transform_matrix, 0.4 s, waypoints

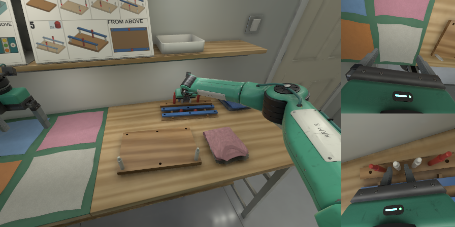R 882 -172 53, 62 0 -78, 0 -100 0, 34. L 529 403 220, 0 0 -100, 1 -100 0, 110. Base. Head -7 38. Camera 142 -9 532, 78 -9 -62, -12 -99 0
right matrix: 0.784 0.002 0.620 0.882 -0.001 -1.000 0.004 -0.172 0.620 -0.004 -0.784 0.053; gripper: 0.034
left matrix: 1.000 0.005 0.002 0.529 0.005 -1.000 -0.004 0.403 0.002 0.004 -1.000 0.220; gripper: 0.110
base: 0.000 0.000 0.000
head: -0.118 0.658

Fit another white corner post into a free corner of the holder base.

right matrix: 0.779 0.002 0.627 0.894 0.001 -1.000 0.002 -0.172 0.627 -0.001 -0.779 0.049
left matrix: 1.000 0.006 0.002 0.529 0.006 -1.000 -0.004 0.403 0.002 0.004 -1.000 0.220
